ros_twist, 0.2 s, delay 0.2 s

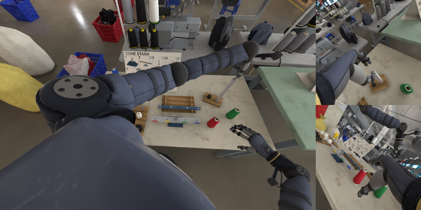R 495 -153 166, 11 59 -80, 20 78 60, 96, tips 15 -12 123, 21 106 124, 4 106 125, -13 107 122, -28 104 102. L 770 45 308, 8 -25 -97, -96 -29 0, 37, tips 15 -21 124, 23 -73 126, 6 -73 125, -10 -40 66, -21 -39 59. Base. Head 44 60. Camera 98 46 778, 36 35 -87, 70 -72 0

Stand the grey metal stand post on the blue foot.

right_twist: {linear: {x: 0.000, y: 0.000, z: 0.000}, angular: {x: 0.00, y: 0.00, z: 0.00}}
right_gripper: {position: 0.096}
right_thumb: {thumb_x: 0.000, thumb_y: 0.000, thumb_z: 0.000}
right_index: {index_x: 0.000, index_y: 0.000, index_z: 0.000}
right_middle: {middle_x: 0.000, middle_y: 0.000, middle_z: 0.000}
right_ring: {ring_x: 0.000, ring_y: 0.000, ring_z: 0.000}
right_little: {little_x: 0.000, little_y: 0.000, little_z: 0.000}
left_twist: {linear: {x: -0.010, y: 0.002, z: -0.102}, angular: {x: 0.00, y: 0.00, z: -0.04}}
left_gripper: {position: 0.037}
left_thumb: {thumb_x: 0.000, thumb_y: 0.000, thumb_z: 0.000}
left_index: {index_x: 0.000, index_y: 0.000, index_z: 0.000}
left_middle: {middle_x: 0.000, middle_y: 0.000, middle_z: 0.000}
left_ring: {ring_x: 0.000, ring_y: 0.000, ring_z: 0.000}
left_little: {little_x: 0.000, little_y: 0.000, little_z: 0.000}
cmd_vel: {linear: {x: 0.000, y: 0.000}, angular: {z: 0.00}}
head: {pan: 0.00, tilt: 0.00}
